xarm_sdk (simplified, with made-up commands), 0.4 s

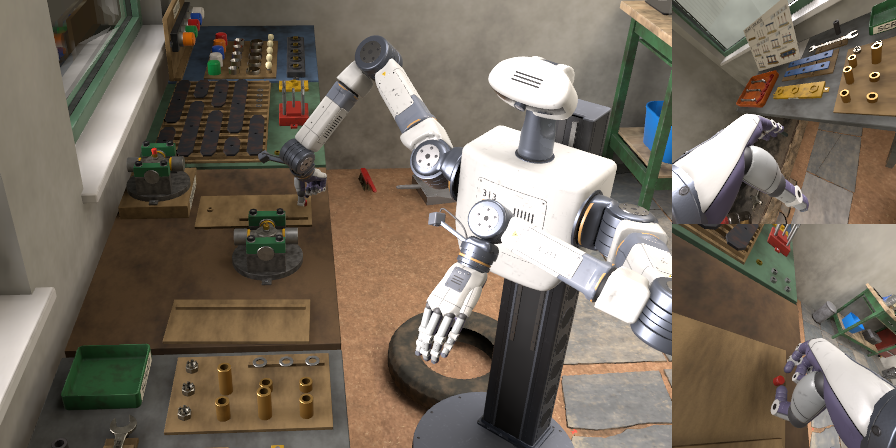R 46 -664 21, 1 0 -100, -91 -41 -1, 11, tips 17 28 106, 18 66 108, 7 43 74, -10 40 66, -22 39 59. L 475 73 214, 0 0 -100, -100 0 0, 96, tips 15 12 123, 21 -106 124, 4 -106 125, -13 -107 122, -28 -104 102. Base. Camera 1386 609 1085, -64 -56 -52, -66 75 1
right.set_servo_cartesian([46.3, -664.4, 21.0, -179.7, 0.0, -65.9])
right.set_gripper_position(97)
right.move_thumb(17.0, 28.4, 106.4)
right.move_index(17.7, 65.6, 107.8)
right.move_middle(6.6, 43.2, 73.8)
right.move_ring(-9.8, 40.2, 66.0)
right.move_little(-21.6, 38.5, 59.2)
left.set_servo_cartesian([475.4, 73.4, 214.0, 180.0, 0.0, -90.0])
left.set_gripper_position(850)
left.move_thumb(15.1, 12.0, 123.1)
left.move_index(21.1, -105.7, 124.2)
left.move_middle(4.0, -106.2, 125.3)
left.move_ring(-12.5, -106.9, 121.6)
left.move_little(-28.1, -104.4, 102.2)
base.move(0.0, 0.0, 0.0)

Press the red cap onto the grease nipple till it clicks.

right.set_servo_cartesian([46.2, -664.6, 5.3, -179.7, 0.0, -65.9])
right.set_gripper_position(99)
right.move_thumb(17.1, 28.3, 106.4)
right.move_index(17.7, 65.4, 107.7)
right.move_middle(6.6, 43.2, 73.9)
right.move_ring(-9.8, 40.2, 66.1)
right.move_little(-21.1, 38.4, 59.1)
left.set_servo_cartesian([475.5, 73.2, 214.1, 180.0, 0.0, -90.0])
base.move(0.1, -0.1, 0.0)
